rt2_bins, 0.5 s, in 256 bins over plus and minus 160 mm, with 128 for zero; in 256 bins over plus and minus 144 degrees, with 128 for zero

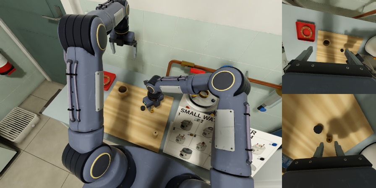R 449 100 67, 0 -1 -100, 78 -62 0, 36. L 582 316 311, 0 0 -100, 7 -100 0, 110. Base. Head 20 56. Camera 41 26 811, 53 19 -83, 34 -94 0

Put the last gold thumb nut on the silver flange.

0 128 128 121 128 128 129 171 128 128 128 128 128 128 0 128 128 128 128 128
